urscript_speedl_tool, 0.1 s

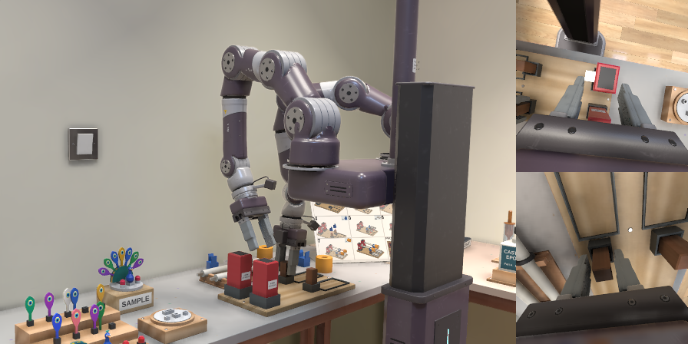R 91 454 1672, -9 99 -8, 70 1 -72, 38. L 18 341 1497, 34 87 -35, -71 0 -70, 53. Base. Camera 509, 0 10 99, 100 -2 0

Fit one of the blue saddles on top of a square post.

speedl(in_tool([-0.006, 0.005, -0.023, 0.00, 0.00, 0.00]), a=5) # right
rq_move(153) # right
speedl(in_tool([0.003, 0.000, 0.001, 0.00, 0.00, 0.00]), a=5) # left
rq_move(112) # left
set_base([0.000, 0.000, 0.00])
